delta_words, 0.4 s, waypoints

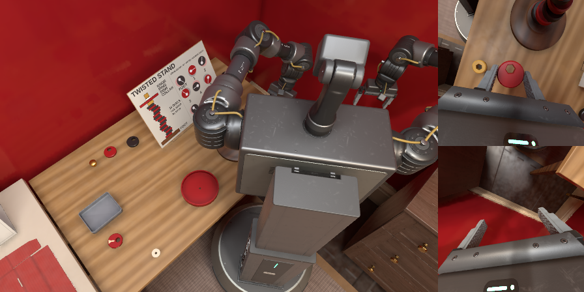R 629 1023 816, 0 100 0, -99 0 16, 110. L 237 1090 831, -25 92 -31, -78 0 63, 54. Base. Camera 1210, -1 86 51, 100 1 0

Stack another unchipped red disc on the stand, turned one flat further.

R right 0 tipaway 0 L left 58 up 151 near 25 cw 16 close 9 B500500500
